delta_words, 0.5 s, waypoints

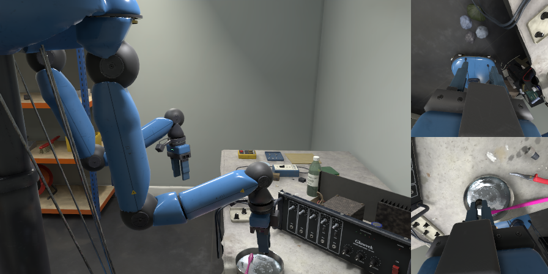R 167 573 835, 12 99 6, -35 10 -93, 13. L -95 511 1207, 10 99 -7, 60 -12 -79, 51. Base. Camera 1393, 0 28 96, 100 0 0

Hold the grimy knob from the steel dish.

R left 9 up 54 away 40 tipaway 30 cw 8 tipleft 2 close 13 L right 69 up 41 near 36 tipnear 17 cw 7 tipright 15 close 18 B500500500
